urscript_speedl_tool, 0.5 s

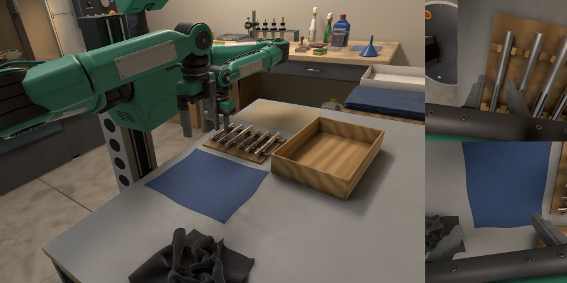R -51 298 657, 0 100 0, 48 0 88, 110. L 7 477 985, 0 100 0, 80 0 -60, 34. Base. Camera 514, -3 48 88, 100 6 0

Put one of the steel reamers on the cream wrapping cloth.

speedl(in_tool([0.000, 0.000, 0.000, 0.00, 0.00, 0.00]), a=5) # right
rq_move(0) # right
speedl(in_tool([0.000, -0.001, 0.023, 0.00, 0.00, 0.00]), a=5) # left
rq_move(176) # left
set_base([0.000, 0.000, 0.000])
